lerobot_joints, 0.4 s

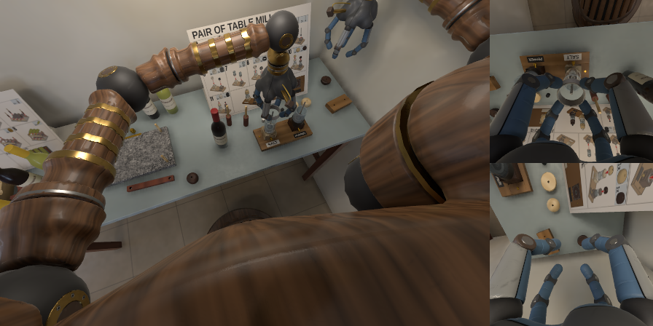R joints 75 86 -85 84 86 -95 63, 650 -649 1099, 0 1 -100, 58 -81 -1, 63, tips 0 -41 179, 41 0 179, 0 41 178, -41 0 179. L joints -7 76 -80 93 79 -96 49, 485 -281 1051, -6 -5 -100, -66 75 0, 52, tips 0 36 178, 36 0 178, 0 -36 178, -35 0 179. Torso joints 401. Base. Camera 92 -25 1620, 36 -13 -92, -34 -94 0
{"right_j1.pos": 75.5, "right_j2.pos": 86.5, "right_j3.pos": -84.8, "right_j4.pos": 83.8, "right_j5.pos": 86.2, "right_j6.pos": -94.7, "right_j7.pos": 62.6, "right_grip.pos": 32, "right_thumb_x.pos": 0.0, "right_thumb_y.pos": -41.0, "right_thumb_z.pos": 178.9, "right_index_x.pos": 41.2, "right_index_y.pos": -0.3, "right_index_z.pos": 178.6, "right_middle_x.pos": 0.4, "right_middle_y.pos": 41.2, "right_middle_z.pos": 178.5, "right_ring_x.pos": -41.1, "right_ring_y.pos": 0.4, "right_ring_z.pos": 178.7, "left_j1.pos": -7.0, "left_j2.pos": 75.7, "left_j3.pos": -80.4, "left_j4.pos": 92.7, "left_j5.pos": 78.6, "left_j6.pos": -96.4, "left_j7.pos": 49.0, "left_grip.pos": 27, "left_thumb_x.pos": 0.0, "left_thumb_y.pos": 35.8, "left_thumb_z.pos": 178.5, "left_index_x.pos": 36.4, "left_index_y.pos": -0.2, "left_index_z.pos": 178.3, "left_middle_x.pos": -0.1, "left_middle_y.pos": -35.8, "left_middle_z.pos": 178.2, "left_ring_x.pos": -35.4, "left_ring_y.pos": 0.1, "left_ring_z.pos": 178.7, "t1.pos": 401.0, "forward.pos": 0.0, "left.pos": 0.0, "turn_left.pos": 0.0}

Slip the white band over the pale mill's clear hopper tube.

{"right_j1.pos": 75.4, "right_j2.pos": 86.5, "right_j3.pos": -84.8, "right_j4.pos": 83.8, "right_j5.pos": 86.2, "right_j6.pos": -94.8, "right_j7.pos": 62.6, "right_grip.pos": 32, "right_thumb_x.pos": 0.0, "right_thumb_y.pos": -41.1, "right_thumb_z.pos": 178.9, "right_index_x.pos": 41.3, "right_index_y.pos": -0.2, "right_index_z.pos": 178.5, "right_middle_x.pos": 0.6, "right_middle_y.pos": 41.4, "right_middle_z.pos": 178.4, "right_ring_x.pos": -41.1, "right_ring_y.pos": 0.6, "right_ring_z.pos": 178.7, "left_j1.pos": -6.8, "left_j2.pos": 75.0, "left_j3.pos": -82.0, "left_j4.pos": 92.4, "left_j5.pos": 77.9, "left_j6.pos": -94.9, "left_j7.pos": 48.8, "left_grip.pos": 19, "left_thumb_x.pos": 0.0, "left_thumb_y.pos": 28.9, "left_thumb_z.pos": 175.6, "left_index_x.pos": 25.8, "left_index_y.pos": -0.2, "left_index_z.pos": 174.2, "left_middle_x.pos": 0.1, "left_middle_y.pos": -25.4, "left_middle_z.pos": 174.2, "left_ring_x.pos": -24.3, "left_ring_y.pos": 0.7, "left_ring_z.pos": 174.6, "t1.pos": 400.8, "forward.pos": 0.0, "left.pos": 0.1, "turn_left.pos": 0.0}
